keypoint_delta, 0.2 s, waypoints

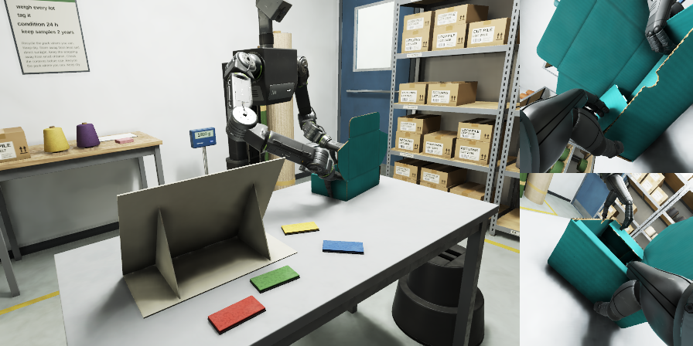R 262 463 1210, 11 99 9, 69 -14 71, 11, tips 14 26 104, 17 49 105, 4 50 104, -10 50 102, -24 49 92. L 350 405 1422, 40 90 -16, -59 39 71, 52, tips 12 -7 104, 17 -71 105, 3 -73 105, -11 -72 102, -24 -73 92. Base. Camera 1281, -2 29 96, 100 5 0

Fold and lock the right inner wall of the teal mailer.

R502510499498499504483504489t500512496i500497499m500500500r500499500l500500500 L502503498506495494489509515t500500500i500500500m500511499r500499500l501500500 B500500500
